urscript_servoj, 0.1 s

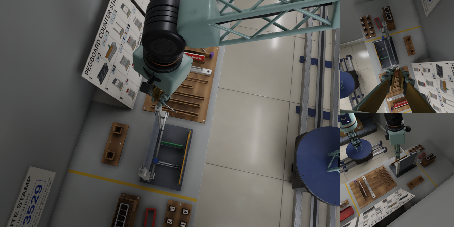R joints -8 56 57 2 63 -59, 1059 149 331, 7 4 -100, 91 -42 5, 12. Torso joints 263. Camera 958 441 1096, 7 -31 -95, -98 -22 0
servoj([-0.1327, 0.9764, 0.9942, 0.0369, 1.0961, -1.0250])
rq_move(238)
set_torso([0.263])

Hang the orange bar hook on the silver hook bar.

servoj([-0.1769, 0.9810, 0.9909, 0.0377, 1.1034, -1.1382])
rq_move(255)
